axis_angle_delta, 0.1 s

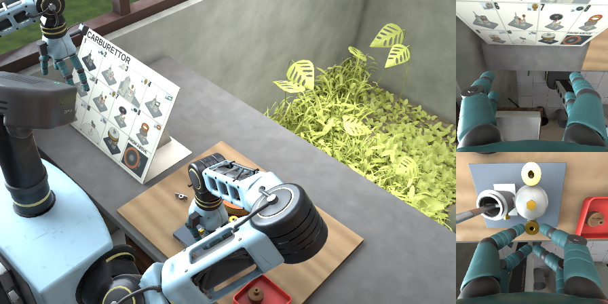R 364 -106 103, 0 0 -100, -2 -100 0, 20, tips 19 -18 130, 19 18 131, -19 8 127, -19 -7 127. L 371 433 274, 0 0 -100, 0 -100 0, 112, tips 19 66 131, 19 -66 131, -19 -66 131, -19 66 131. Base. Camera -143 -593 1054, 55 48 -69, 69 -73 4

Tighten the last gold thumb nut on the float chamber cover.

right position: 0.2 -1.0 0.0; rotation: 0.00 0.00 1.00 32.5; gripper: 2.6; thumb: 0.0 -0.3 0.0; index: 0.0 0.3 0.0; middle: 0.0 0.3 0.0; ring: 0.0 -0.3 0.0
left position: 0.0 0.0 0.0; rotation: 0.77 -0.64 0.02 0.1
base: 0.0 0.0 0.0
